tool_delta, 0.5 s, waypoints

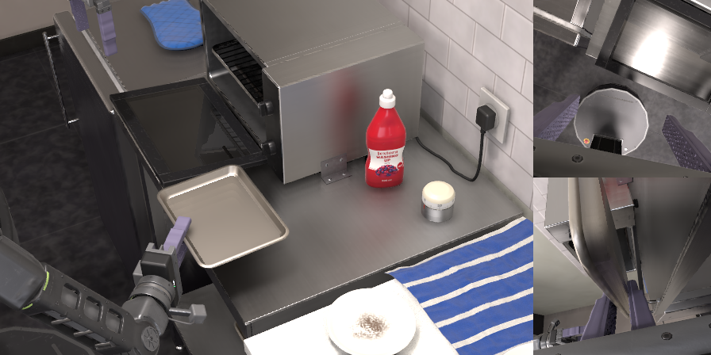R -205 1084 1143, 24 0 97, 0 100 0, 16. L -387 907 1521, 0 100 0, 59 0 -81, 110. Camera 2030, -3 65 76, 100 5 0

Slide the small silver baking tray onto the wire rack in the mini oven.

R396441651500487500484 L500500500500500500500
